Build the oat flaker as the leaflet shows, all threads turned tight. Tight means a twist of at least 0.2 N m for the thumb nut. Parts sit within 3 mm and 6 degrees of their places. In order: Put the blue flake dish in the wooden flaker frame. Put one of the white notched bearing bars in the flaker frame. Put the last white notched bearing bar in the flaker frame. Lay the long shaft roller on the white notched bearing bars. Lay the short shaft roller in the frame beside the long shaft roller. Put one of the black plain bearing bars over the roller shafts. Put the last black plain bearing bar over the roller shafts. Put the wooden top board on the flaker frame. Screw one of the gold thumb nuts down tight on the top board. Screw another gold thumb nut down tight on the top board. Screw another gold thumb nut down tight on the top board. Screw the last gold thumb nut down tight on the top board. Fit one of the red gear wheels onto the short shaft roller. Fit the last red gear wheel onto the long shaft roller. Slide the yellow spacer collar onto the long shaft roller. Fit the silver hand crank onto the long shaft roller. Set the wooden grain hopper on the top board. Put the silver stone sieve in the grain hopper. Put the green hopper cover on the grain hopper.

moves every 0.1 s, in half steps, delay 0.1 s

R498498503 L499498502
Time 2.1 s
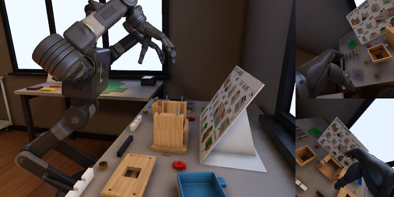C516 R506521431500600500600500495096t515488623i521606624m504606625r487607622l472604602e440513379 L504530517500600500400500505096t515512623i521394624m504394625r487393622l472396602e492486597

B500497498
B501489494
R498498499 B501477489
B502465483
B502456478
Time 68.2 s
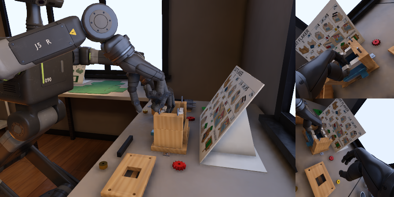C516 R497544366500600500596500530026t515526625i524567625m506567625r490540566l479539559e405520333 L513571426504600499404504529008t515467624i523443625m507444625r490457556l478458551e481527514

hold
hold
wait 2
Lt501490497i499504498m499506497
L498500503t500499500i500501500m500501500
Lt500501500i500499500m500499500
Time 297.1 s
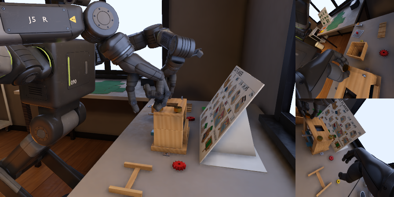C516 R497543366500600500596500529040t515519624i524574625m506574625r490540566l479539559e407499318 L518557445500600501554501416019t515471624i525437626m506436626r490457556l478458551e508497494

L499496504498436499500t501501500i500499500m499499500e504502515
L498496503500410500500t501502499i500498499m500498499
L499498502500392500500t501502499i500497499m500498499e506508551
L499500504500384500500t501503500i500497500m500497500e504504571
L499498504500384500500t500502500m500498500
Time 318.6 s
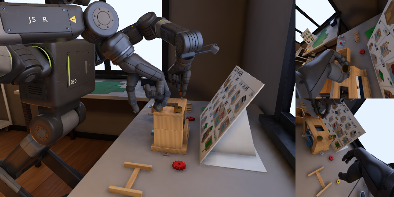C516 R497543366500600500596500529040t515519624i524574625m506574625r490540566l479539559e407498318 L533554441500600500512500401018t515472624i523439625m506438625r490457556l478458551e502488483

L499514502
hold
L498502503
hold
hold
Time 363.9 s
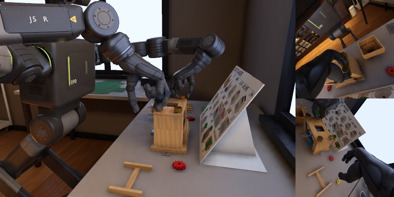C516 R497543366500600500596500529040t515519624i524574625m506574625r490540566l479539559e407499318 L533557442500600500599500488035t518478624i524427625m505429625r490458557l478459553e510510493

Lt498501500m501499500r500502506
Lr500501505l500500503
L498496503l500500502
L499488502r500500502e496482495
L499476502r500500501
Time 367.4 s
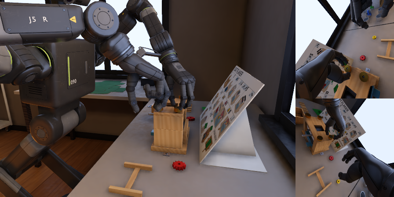C516 R497543366500600500596500529040t515519624i524574625m506574625r490540566l479539559e407498318 L523555403500600500442500582024t515472624i524433625m506431624r490460565l479461559e491467489

L499506502t500504501i500498501m500500501r500500501l500500501
hold
Lt499504501
hold
Lt500497500i500504500m500502500
L499498504t500493500i500506500m500505500e509508508
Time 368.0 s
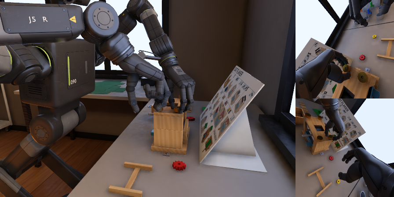C516 R497543366500600500596500529040t515519624i524574625m506574625r490540566l479539559e407498318 L523557403500600500442500582028t515475625i523432626m506432625r490460566l479461559e491467488

Li500507500m500505500e510510510
Lt500494500i500507500m500505500
L499498504498502499500t500495499i500504499m500502499
L498500503498518499500t501484495i499509497m500507497r500500498l500500499e532534532
L498500503500536500500t502472489i498514494m500512494r500500497l501500497e561574557
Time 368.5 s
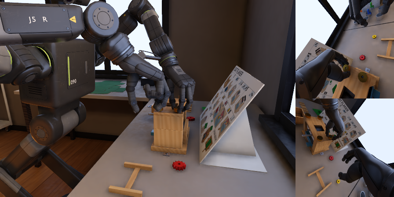C516 R497543366500600500596500529040t515519624i524574625m506574625r490540566l479539559e407498318 L523557403501600500446500584019t515471625i524437626m506436625r490460566l479461559e495471492

L498498503499548502500t503469486i497516493m499514493e568598564
L498498503499550502500t502469487i497518494m499515494r500500497l501499497
L496498502500550500500t499470487i497519493r500500497l501500498
L494496501500550500500t496471488i497520493l500500498
L496496502498548499500m501513494r500500497l500500498
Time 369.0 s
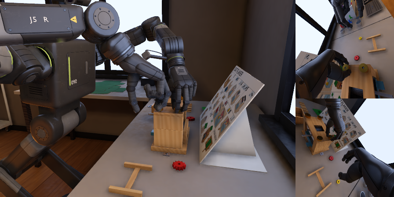C516 R497543366500600500596500529040t515519624i524574625m506574625r490540566l479539559e407499318 L523557404500600500485500599014t522468624i525439626m504438625r490460561l479460555e507492503

L496496502498542499500
L493496503498528499500t492471487r500499497l500499498
hold
L492496502
Lt491472488m501511495r499499499l500499498
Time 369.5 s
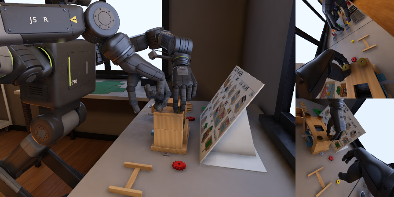C516 R497543366500600500596500529040t515519624i524574625m506574625r490540566l479539559e407499318 L523557404500600499505501600014t522468624i525437626m505439624r490459558l479459552e509499504

hold
L492496502502510501500
L492496502502524501500t490472488r500499499
L492498502500536500500
L489496502500540500500
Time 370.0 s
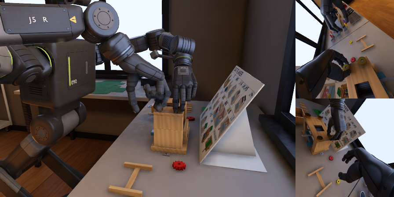C516 R497543366500600500596500529040t515519624i524574625m506574625r490540566l479539559e407499318 L524557404500600499517501599014t520467624i525436626m504440625r490458556l478459551e510503503

L488496504500536500500
Lt489472488i496521492r500499499
hold
hold
Lt494485494i498512496m501506497
Lt500499500i500501500m500501500
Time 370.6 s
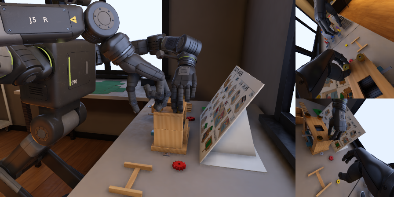C516 R497543366500600500596500529040t515519624i524574625m506574625r490540566l479539559e407499318 L524557404500600499531501595015t520468624i525435626m504440625r490457556l478459551e510507501

Lt500501500i500499500m500499500
Lt500502500i500499500m500498500
Lt499502500i500499500m501497500
Lt500503500i500498500m501497500
Lt498507500i499493499m501491500r500502503l500500502
Lt496508500m502490499r500502506l500501503
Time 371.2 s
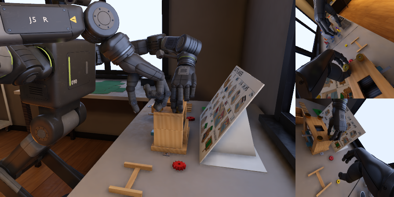C516 R497543366500600500596500529040t515519624i524574625m506574625r490540566l479539559e407499318 L523557404500600499532501595022t520471624i525432627m504435626r490457556l478459551e510507501

Li499496499m503491499r500501505l501502506
Lt497503500m502497500r500501503l500501504
Li500501500m501501501r500500502
Lt498501500r500500502l500500502
L497492501r500500502
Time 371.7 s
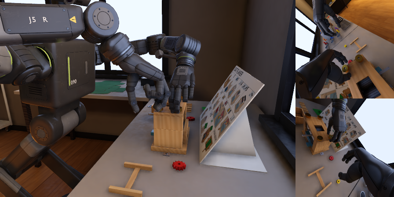C516 R497543366500600500596500529040t515519624i524574625m506574625r490540566l479539559e407499318 L522557404500600500532501595036t516478624i524427626m506427625r490459562l478460556e510507500

L499482502r500500502e497486498
L494468505500494500500r500500502l500500502
L484454509500482500500r500500502
L471454514500464500500
L459466518500444500500l501501501e475410539
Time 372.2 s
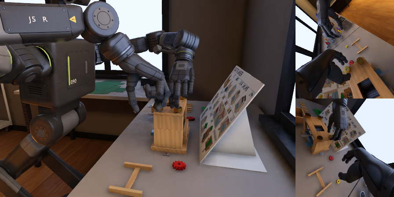C516 R497543366500600500596500529040t515519624i524574625m506574625r490540566l479539559e407498318 L520550405500600500524500597036t515479624i524428626m506428626r490459565l478460559e509499504

L453480519500432500500r500500501e459382528
L455494515500430500500
L462502510500432500500
L469512506500442500500
L478512504499452502500e456440465
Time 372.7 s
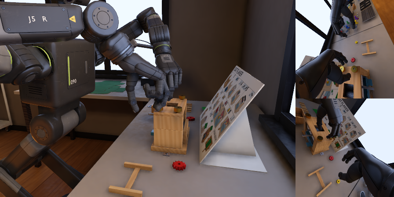C516 R497543366500600500596500529040t515519624i524574625m506574625r490540566l479539559e407498318 L510548408501600500468500595036t515479624i524428626m506428626r490459566l479461560e496470503

L486510503499468502500e482476477
L495504504499484502500
hold
hold
hold
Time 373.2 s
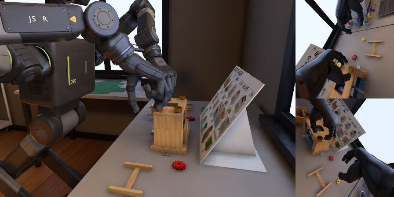C516 R497543366500600500596500529040t515519624i524574625m506574625r490540566l479539559e407498318 L508550408500600499450500587036t515479624i524428626m506428626r490459566l479461560e493467501

hold
hold
L499506502i500501500m500501500e506508499
L498514503t501492499i499505499m500504499r500500499l500500499e511516498
L496522502t500498500i500503500m500503500r500501500e518526498
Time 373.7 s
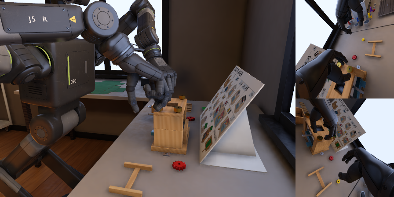C516 R497543366500600500596500529040t515519624i524574625m506574625r490540566l479539559e407498318 L508551408500600499450500587035t515479624i524428626m506428626r490459566l479461560e495469501

L497524501501500498500t500494499i500503499m500503499e523532499
L499524502t501486497i499508499m500508498r500500498l500499498e523534499
L499518502t500499500i500501500m500501500r500499500l500499500e517526500
Lt500495499i500503499m500503499r500499498l500500499e510516500
Lt499506501i501496500m500496501r500500501l500500501
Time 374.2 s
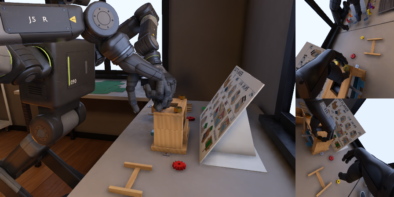C516 R497543366500600500596500529040t515519624i524574625m506574625r490540566l479539559e407498318 L508557408500600500450500587022t515471623i523434625m506434624r490460565l479460558e499475501

L499500502i500496501
Lt500507501i500496501
Lt500502501i500499501
L498498503t500495500i500505500m500504500
Lt500494500i500506500
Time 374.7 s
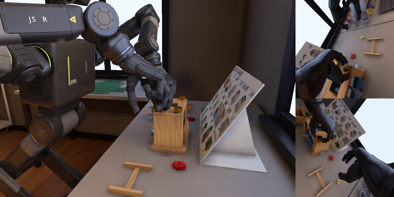C516 R497543366500600500596500529040t515519624i524574625m506574625r490540566l479539559e407498318 L508557408500600500450500587031t515477624i524430626m506431625r490460566l478461559e499476501

L499498504500498500500t500494500i500507500m500505500
Lt500496500i500506500m500505500
L498498503500510500500t500499500i500501499m500499500
L496498502500530500500t501490497i499507498m500504498r500500499
L496498502499544502500t502478492i498512495m499510495r500500497l501500498
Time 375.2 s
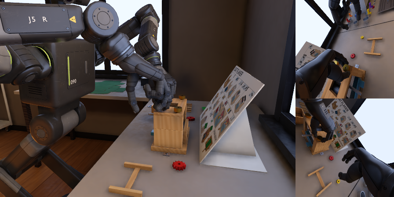C516 R497543366500600500596500529040t515519624i524574625m506574625r490540566l479539559e407498318 L507557408500600500454500589021t515471625i524435626m506435626r490460566l478461559e500477503

L498498503499548502500t502478492i498512496m500512495
L496498502498550499500t501481494m500511496r500500497l501500497
L496496502498550499500t499479493i498512497m500512496r500500497
L495496504500548500500t498476491i498514496m500512495l500500498
L495498504500544500500t497473489i498515495m500513495r500500497l500500498e518552505
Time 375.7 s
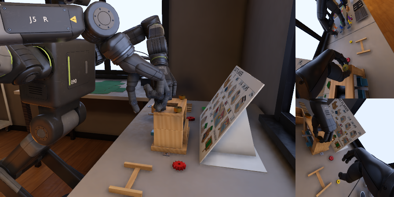C516 R497543366500600500596500529040t515519624i524574625m506574625r490540566l479539559e407498318 L508557408500600500495500600016t519468624i524437625m506437625r490460561l479461556e507491508

L493498503500534500500t496473488i497517494m500513494l500499498
Lt494473488r500499497l500499498
Ll500499498
hold
L495498504500502500500t492474489r499499498l500499498
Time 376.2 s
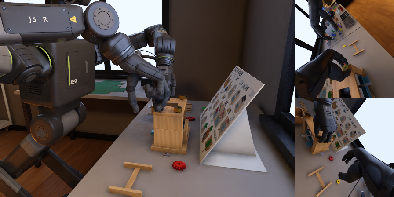C516 R497543366500600500596500529040t515519624i524574625m506574625r490540566l479539559e407498318 L507557408500600500513500599015t521468624i523437626m505438625r491459558l479459552e508496509

hold
Lt491474489r499499499
L495498504501504498500
L495498504501518498500t490474488r500498500
L495498504500532500500
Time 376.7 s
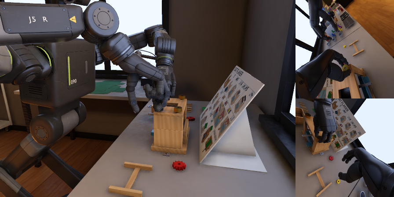C516 R497543366500600500596500529040t515519624i524574625m506574625r490540566l479539559e407498318 L507557408500600500517500599015t521468624i523437626m505438625r490458556l478458551e509497508

L497498505500540500500t489474488i499516494
L497496505500538500500t488474488i499513495
L497496505500526500500
hold
Lt488475489i498508497m501516493
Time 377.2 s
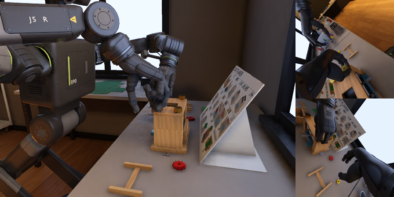C516 R497543366500600500596500529040t515519624i524574625m506574625r490540566l479539559e407498318 L506557409499600500541501591011t517466623i524445623m506435625r490457556l478458551e510505507

L506496499i499503499m500517492
Li500499500m500518492
Lt495488495m500509496
Lt500499500i500501500m499500500
Lt500501500i500499500m499499500
Lt499501500m499498500
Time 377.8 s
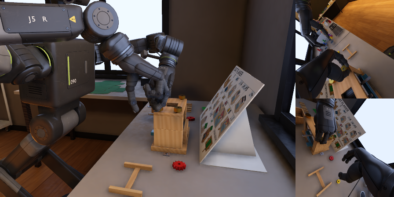C516 R497543366500600500596500529040t515519624i524574625m506574625r490540566l479539559e407498318 L506557409499600500541501591012t517467624i523446623m506434625r490457556l478458551e510505506

Lt498501499i500497500m500498500
Lt498502499i500497500m500497500
Lt498510500i501486502m500493500r500502503l500500502
Lt497512501i501482503m500495500r500501503l500501503
Lt497510501i500483502m500498500r500502506l501503504
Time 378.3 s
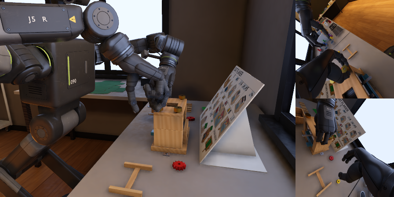C516 R497543366500600500596500529040t515519624i524574625m506574625r490540566l479539559e407498318 L507557408499600500541501591031t516476623i524434624m506427625r490458558l478459553e510505506

Lt499503501i499493501l501502505
L499492504i499500500r500500504l500500503
L499482504t501498500r500500502l500500503e497480498
L500464510501496498500r500500502e495472504
L504446522501492498500e494470520
